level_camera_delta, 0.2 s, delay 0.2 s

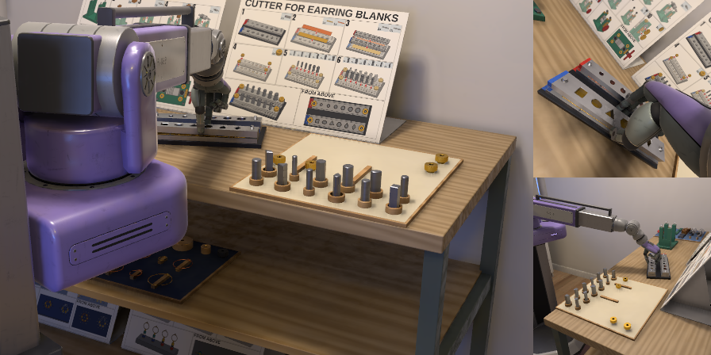R -131 585 1786, -4 100 -2, 8 2 100, 28, tips 15 25 122, 24 68 123, 7 68 123, -8 28 64, -17 31 56. Base. Camera 626, 0 37 93, 100 -1 0

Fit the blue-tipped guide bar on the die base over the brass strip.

R500501500500500500485t501523491i498487497m499488495r500500499l500500500
